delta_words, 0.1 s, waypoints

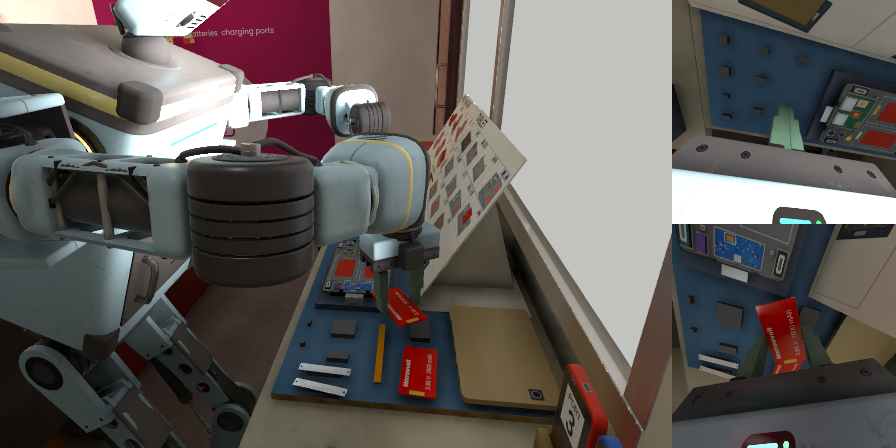R 83 389 579, 0 100 0, 93 0 36, 47. L 66 377 932, 0 100 0, -16 0 -99, 0. Base. Camera 460, -2 40 92, 100 4 0

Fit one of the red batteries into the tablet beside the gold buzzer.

R left 14 up 9 away 13 ccw 11 close 8 L left 1 down 4 away 16 tipaway 0 B500501500
